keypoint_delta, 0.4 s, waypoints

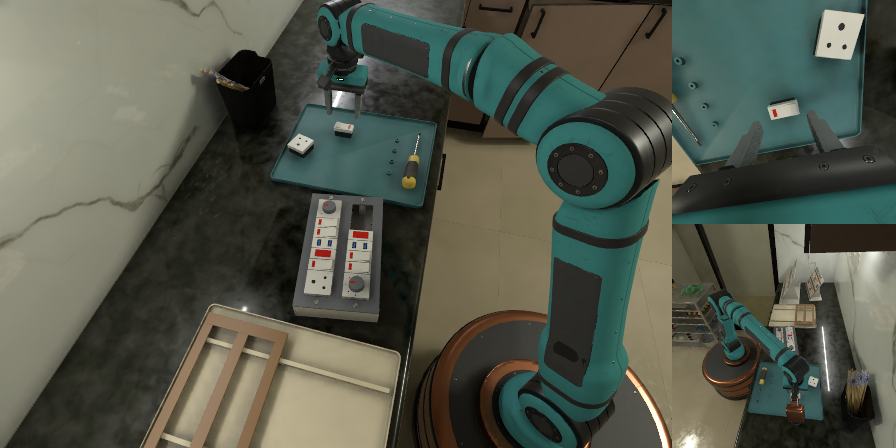R 3 608 773, 0 100 -1, -96 0 27, 62. Base. Camera 692, -2 82 57, 100 3 0

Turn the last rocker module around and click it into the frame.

R500544498501500501501499501 B500500500
